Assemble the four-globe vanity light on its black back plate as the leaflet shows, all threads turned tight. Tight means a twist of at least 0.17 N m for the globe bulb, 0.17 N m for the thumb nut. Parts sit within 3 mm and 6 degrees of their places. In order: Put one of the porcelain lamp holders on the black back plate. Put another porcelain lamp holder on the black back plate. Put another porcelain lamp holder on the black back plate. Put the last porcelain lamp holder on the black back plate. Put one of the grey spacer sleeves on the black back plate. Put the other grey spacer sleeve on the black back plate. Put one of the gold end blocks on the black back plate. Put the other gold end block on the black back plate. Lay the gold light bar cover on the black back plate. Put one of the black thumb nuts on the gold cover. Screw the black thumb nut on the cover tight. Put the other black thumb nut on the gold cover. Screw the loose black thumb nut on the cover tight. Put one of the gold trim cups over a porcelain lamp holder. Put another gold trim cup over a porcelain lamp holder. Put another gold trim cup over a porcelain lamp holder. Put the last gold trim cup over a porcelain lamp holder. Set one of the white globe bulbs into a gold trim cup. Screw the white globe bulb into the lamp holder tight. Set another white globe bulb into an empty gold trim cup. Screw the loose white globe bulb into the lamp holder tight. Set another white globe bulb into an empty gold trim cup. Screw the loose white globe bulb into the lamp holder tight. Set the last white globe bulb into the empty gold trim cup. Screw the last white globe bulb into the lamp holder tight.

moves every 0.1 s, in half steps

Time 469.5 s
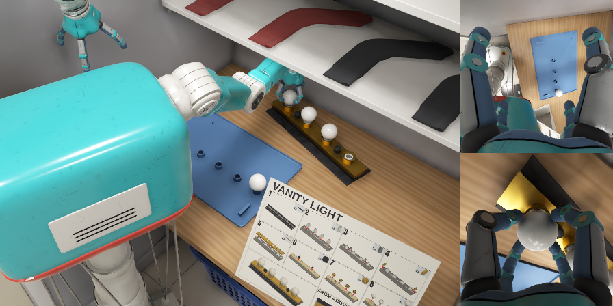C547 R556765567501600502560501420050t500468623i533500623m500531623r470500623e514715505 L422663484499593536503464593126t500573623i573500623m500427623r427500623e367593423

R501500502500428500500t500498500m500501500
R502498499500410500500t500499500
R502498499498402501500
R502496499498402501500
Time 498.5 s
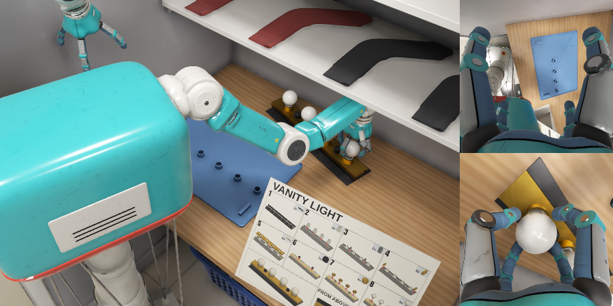C547 R599766506500600502425499566055t500466623i534500623m500534623r466500623e541721461 L422663484499593536503464593126t500573623i573500623m500427623r427500623e367593423

R501498497501440502500
R500496500500478500500
hold
R500498500
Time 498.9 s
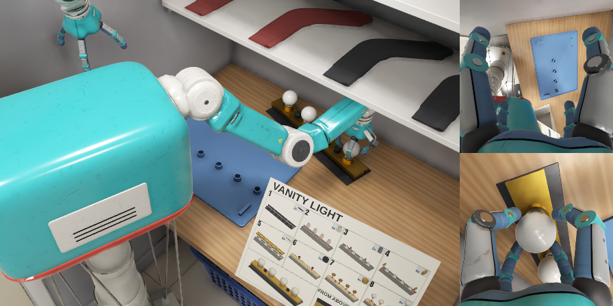C547 R599766506499600502410499543055t500466623i534500623m500534623r466500623e543720459 L422663484499593536503464593126t500573623i573500623m500427623r427500623e367593423

Rt500505500i496500500m500496500r504500500
R502498499500502500500i495500500r505500500
R501496502500504500500t500505500i495500500m500496500r505500500
R501496502500506500500t500501500i495500500m500501500r500500499
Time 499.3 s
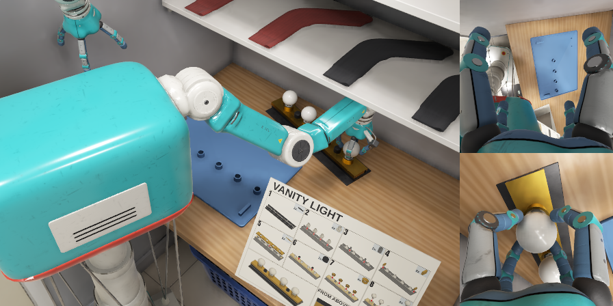C547 R599766506499600502410498544049t500469624i531500623m500532623r468500624e543720459 L423663484499593536503464593126t500573623i573500623m500427623r427500623e367593423

R501498502500508500500t500503499i496500499m500496499r505500499
R500498500500520500500t500508497i490500496m500489497r512500496
R500498500500536500500t500512495i484500494m500483494r518500494e490508515
R500498500500566500500t500512496i483500494m500482494r518500494
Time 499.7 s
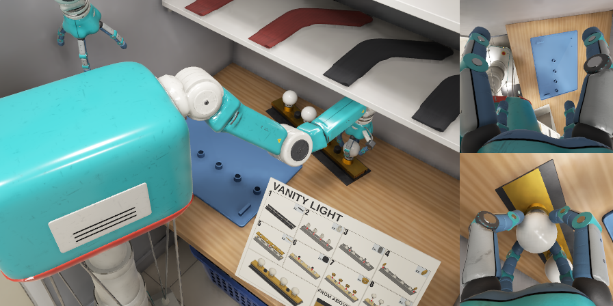C547 R599766506499600502418498558047t500471623i529500623m500531623r469500623e542720461 L423663484499593536503464593126t500573623i573500623m500427623r427500623e367593423

R500498500500594500500
R500498500500604500500
R500498500499604498500
R500498500497606499500e481506536
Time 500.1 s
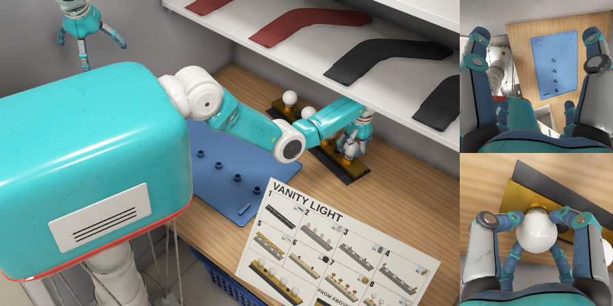C547 R599766506500600502479498598046t500472623i529500623m500531622r470500623e538722466 L422663484499593536503464593126t500573623i573500623m500427623r427500623e367593423

R500500500498608501500
R500500500500606500500
R500500500499606498500
R500500500499606498500
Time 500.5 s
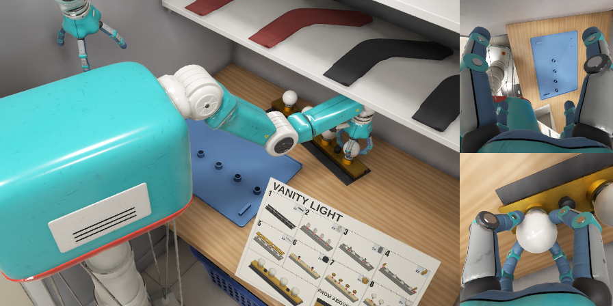C547 R599766506500600502557499582046t500472623i529500623m500531622r470500623e535723474 L422663484499593536503464593126t500573623i573500623m500427623r427500623e367593423

R500500500500606500500e485494538
R500500500498606501500
R500500500498606501500
R500500500499608498500
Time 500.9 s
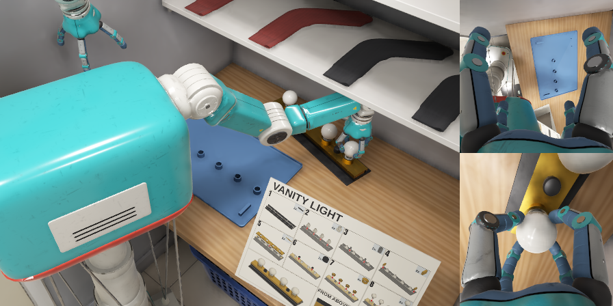C547 R599766506499600502599501517046t500472623i529500623m500531622r470500623e532721482 L422663484499593536503464593126t500573623i573500623m500427623r427500623e367593423

R500500500499608498500
R502500499498606501500
R502500499498606501500
R499500498497606499500
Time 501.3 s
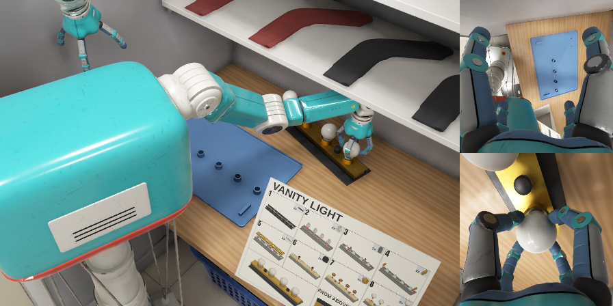C547 R600766506499600502580502440046t500471623i529500623m500531622r470500623e530718488 L422663484499593536503464593126t500573623i573500623m500427623r427500623e367593423

R499498498499606498500
R500498500500608500500
R500500500498606501500e496478530
R500498500497606499500
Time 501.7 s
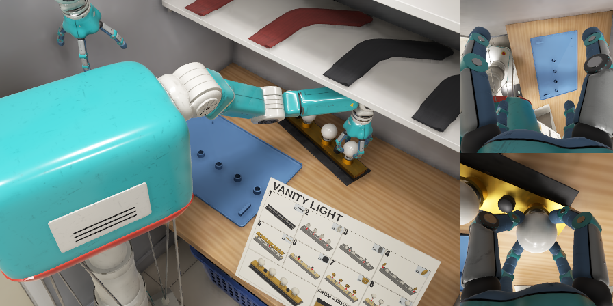C547 R600766505499600502512502401046t500471623i529500623m500531622r470500623e529715494 L422663484499593536503464593126t500573623i573500623m500427623r427500623e367593423

R500498500497606499500
R500498500500606500500
R500498500500600500500
R500498500500562500500
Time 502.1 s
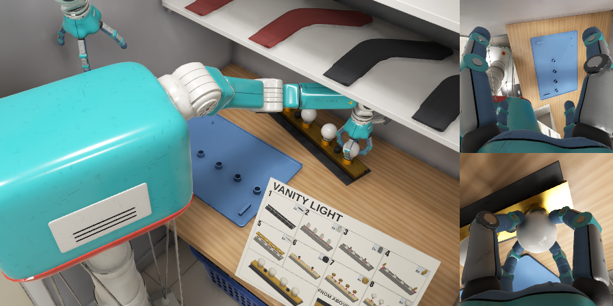C547 R600766505500600502439501421046t500472623i529500623m500531623r470500623e529711498 L423663484499593536503464593126t500573623i573500623m500427623r427500623e367593423

R498498501500522500500
hold
hold
R500498500t500506499i491500498m500491498r508500498
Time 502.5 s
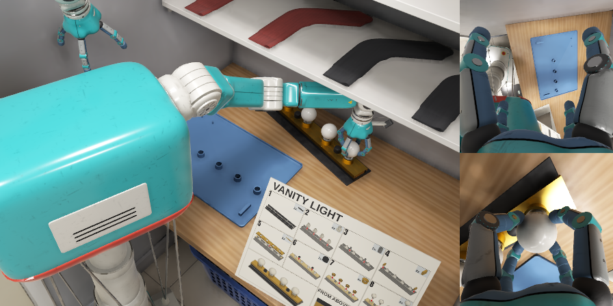C547 R600766505500600502431501428046t500471623i529500623m500531623r470500623e528710499 L423663484499593536503464593126t500573623i573500623m500427623r427500623e367593423

R499498498500492500500t500499500i499500500m500499500r501500500
R499498498500474500500t500498500i501500500m500501500r499500500
R499500498501452502500t500497500i503500500m500503500r498500500
R499500498501426502500r497500500
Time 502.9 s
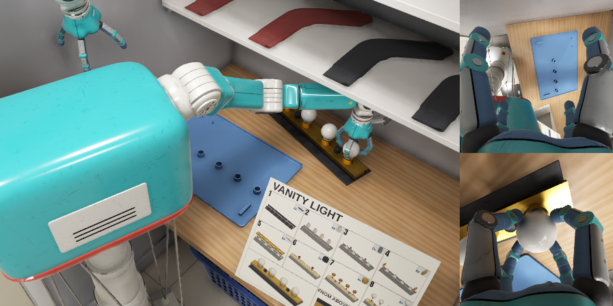C547 R600766505499600502453502412051t500468623i532500623m500533623r468500623e529711498 L422663484499593536503464593126t500573623i573500623m500427623r427500623e367593423

R499498498500404500500i502500500
R499498498500398500500m500499500r499500500
R499498498501394502500m500499500
R501498497501394502500
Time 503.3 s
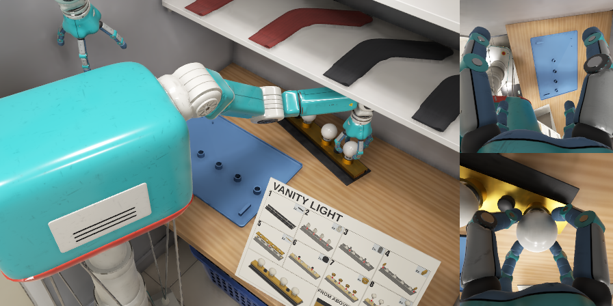C547 R600766505499600502529502404052t500468623i533500623m500533623r466500623e529716493 L422663484499593536503464593126t500573623i573500623m500427623r427500623e367593423

R501498497503394501500t500499500
R500498500503394501500
R500498500501394502500
R501498497500394500500
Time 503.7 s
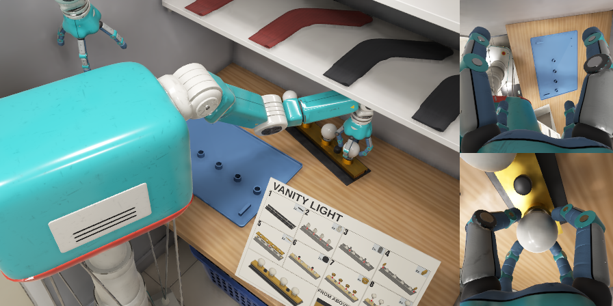C547 R600766505499600501589501454053t500467623i533500623m500533623r466500623e530719487 L422663484499593536503464593126t500573623i573500623m500427623r427500623e367593423

R501498497503394501500e504512475
R500498500503394501500
R500496500501396502500
R499498498500396500500
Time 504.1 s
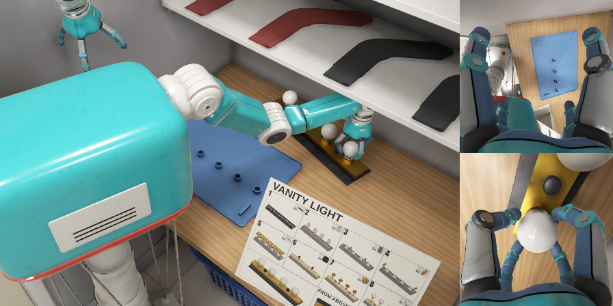C547 R599766505499600501595500532053t500467623i534500623m500533623r466500623e532722481 L422663484499593536503464593126t500573623i573500623m500427623r427500623e367593423

R500500500503394501500
R500498500503394501500
R502496499500394500500
R501498497500394500500
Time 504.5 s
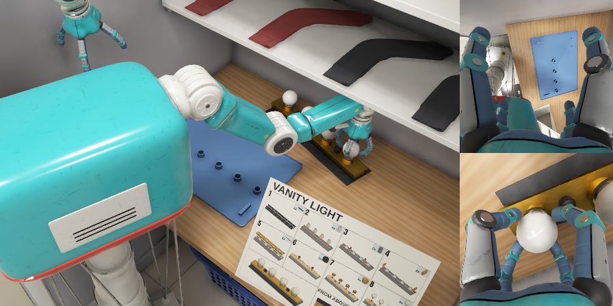C547 R599766506500600501543499590053t500467623i534500623m500533623r466500623e535723474 L422663484499593536503464593126t500573623i573500623m500427623r427500623e367593423

R499498498501394502500
R500498500501394502500e514498472
R502498499503394501500
R502496499503394501500
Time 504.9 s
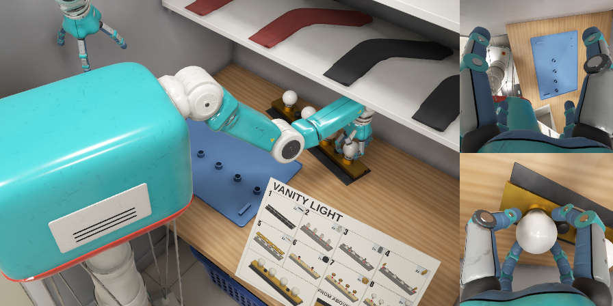C547 R599766506499600502464498593053t500467623i534500623m500533623r466500623e538723466 L422663484499593536503464593126t500573623i573500623m500427623r427500623e367593423

R502496499500394500500
R500496500500394500500
R500498500502402499500e512490477
R500498500502438499500
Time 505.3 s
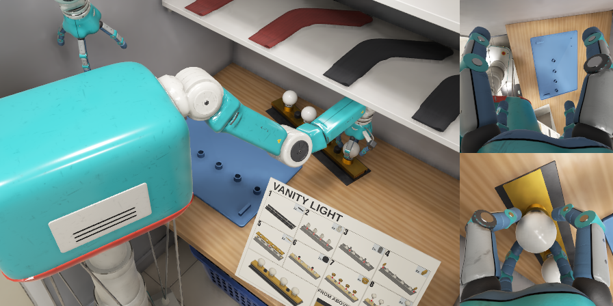C547 R599766506500600502411499545053t500467623i534500623m500533623r466500623e542720460 L423663484499593536503464593126t500573623i573500623m500427623r427500623e367593423

R500498500
Rt500499500m500501500
Ri501500500
Rt500505500i496500500m500496500r504500500
Ri495500500r505500500
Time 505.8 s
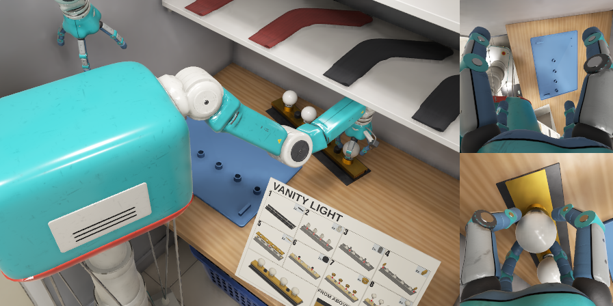C547 R599766506500600502409499542051t500468623i532500623m500532623r467500623e542720459 L422663484499593536503464593126t500573623i573500623m500427623r427500623e367593423

R501498502500502500500t500505500i495500500m500495500r505500500
R501498502500506500500t500501500i495500500m500501500r500500499
R499498503500510500500t500504499i496500499m500496499r504500499
R500498500500520500500t500508498i490500497m500489497r511500497
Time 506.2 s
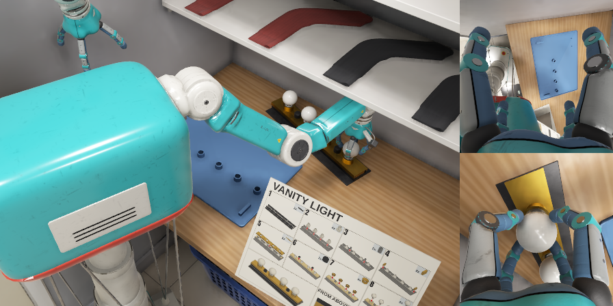C547 R599766506500600502412499547048t500470624i530500624m500532623r469500623e542720460 L422663484499593536503464593126t500573623i573500623m500427623r427500623e367593423

R500498500500536500500t500512495i484500494m500482494r518500494
R500498500500566500500t500513495i483500493m500482494r518500494
R500500500500592500500
R500500500500604500500e480512534
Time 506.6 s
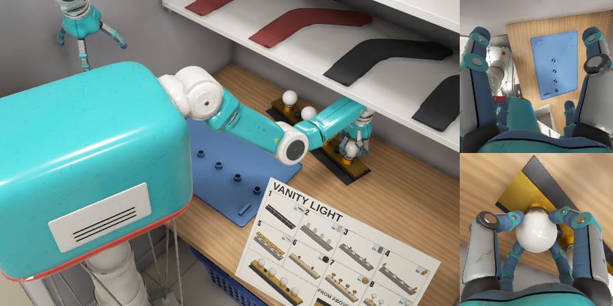C547 R599766506500600502449498586045t500472623i529500623m500530623r470500623e540721463 L422663484499593536503464593126t500573623i573500623m500427623r427500623e367593423

R498500501500608500500
R498500501498608501500i484500494
R500500500498608501500
R500500500500606500500
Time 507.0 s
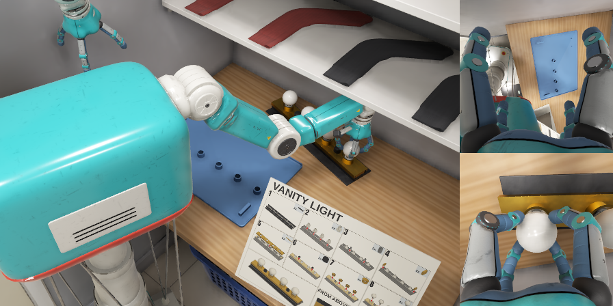C547 R599766506499600502528498596045t500472623i529500623m500530623r470500623e537723470 L422663484499593536503464593126t500573623i573500623m500427623r427500623e367593423

R499500498500606500500
R500500500498606501500e483496539
R500500500498606501500
R498500501497606499500
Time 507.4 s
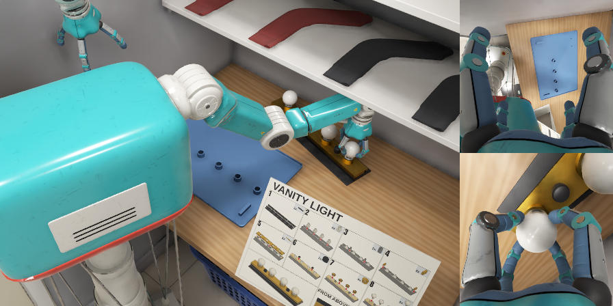C547 R599766506499600502588500547045t500472623i529500623m500530623r470500623e533722478 L422663484499593536503464593126t500573623i573500623m500427623r427500623e367593423

R500500500497606499500
R500500500500606500500
R499500498500606500500
R500500500498606501500
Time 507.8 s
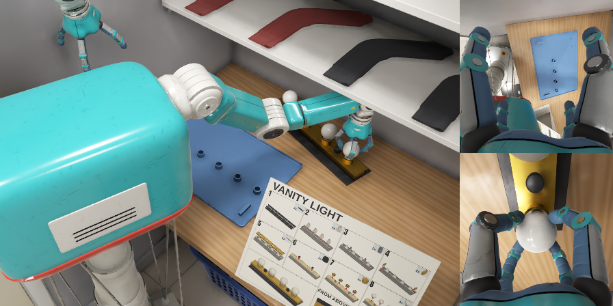C547 R600766506500600502595501469045t500472623i529500623m500530623r470500623e531721485 L422663484499593536503464593126t500573623i573500623m500427623r427500623e367593423

R500500500498606501500
R500500500500606500500
R499500498499606498500e491482533
R500500500497608499500
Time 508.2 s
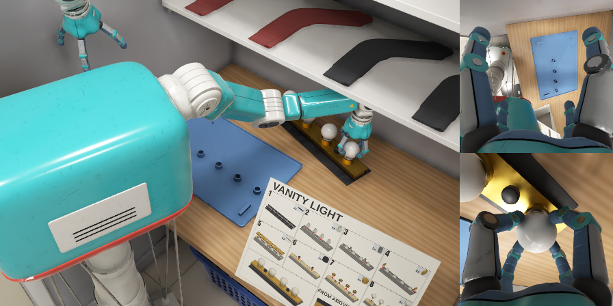C547 R600766506500600502543502410045t500472623i529500623m500530623r471500623e529717491 L422663484499593536503464593126t500573623i573500623m500427623r427500623e367593423

R500500500498608501500
R500500500500606500500
R500500500500606500500
R498500501500606500500
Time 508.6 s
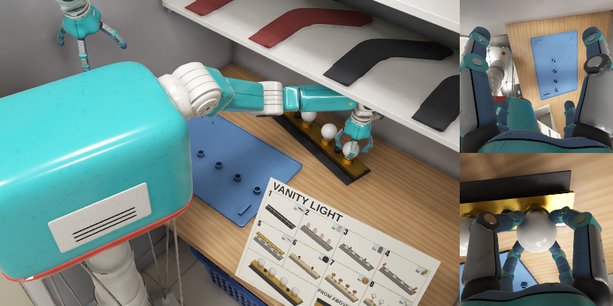C547 R600766505499600502465502406045t500472623i529500623m500530623r471500623e529713496 L422663484499593536503464593126t500573623i573500623m500427623r427500623e367593423

R498500501497598499500
R498498501498562501500
R498498501500522500500
hold
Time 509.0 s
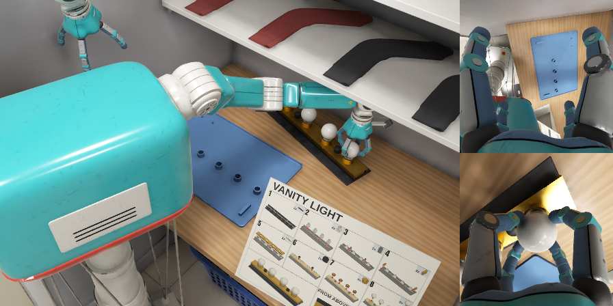C547 R600766505500600502432501426045t500472623i529500623m500530623r471500623e528710499 L423663484499593536503464593126t500573623i573500623m500427623r427500623e367593423

hold
R500498500501496502500t500509497i487500496m500487496r512500496
R500498500501492502500t500503499i496500499m500495499r504500499
R499498498500474500500t500499500i501500500m500501500r499500500
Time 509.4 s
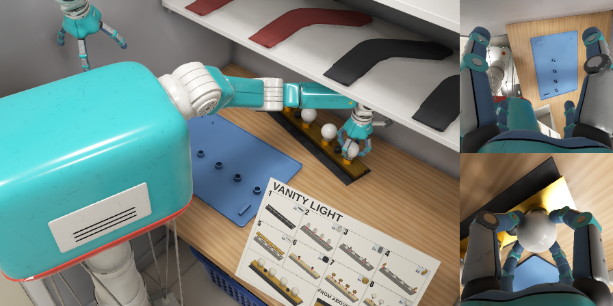C547 R600766505499600502436501423046t500471623i530500623m500530623r470500623e529710498 L423663484499593536503464593126t500573623i573500623m500427623r427500623e367593423

R498500497500452500500t500498500i502500500m500502500r498500500
R499500498500428500500t500497500i503500500m500503500r497500500
R499500498501408502500m500503500
R499498498501400502500i502500500r498500500
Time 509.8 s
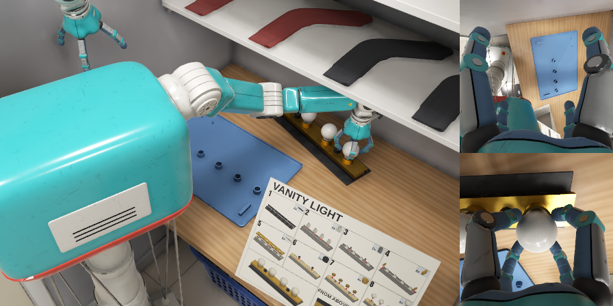C547 R600767505499600501489501401053t500467623i533500623m500533623r467500623e529713496 L422663484499593536503464593126t500573623i573500623m500427623r427500623e367593423

R501498497503400501500t500499500i501500500m500501500
R502496499503400501500
R500498500502400499500
R500498500502400499500
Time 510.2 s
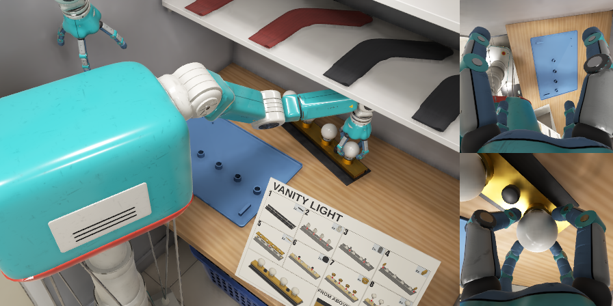C547 R599767506500600502561502421054t500467623i534500623m500534623r466500623e529718491 L422663484499593536503464593126t500573623i573500623m500427623r427500623e367593423

R499498498501402502500e504512479
R501498497501402502500t500499500
R502498499501400502500
R500498500500400500500
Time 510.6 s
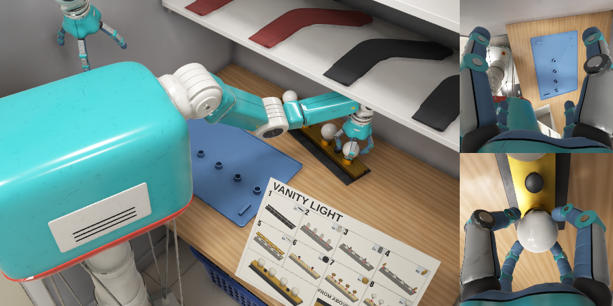C547 R599766506499600501599501484055t500466623i534500623m500534623r466500623e531720485 L422663484499593536503464593126t500573623i573500623m500427623r427500623e367593423

R499498498502398499500
R501498497503400501500
R502498499501400502500
R500498500501400502500
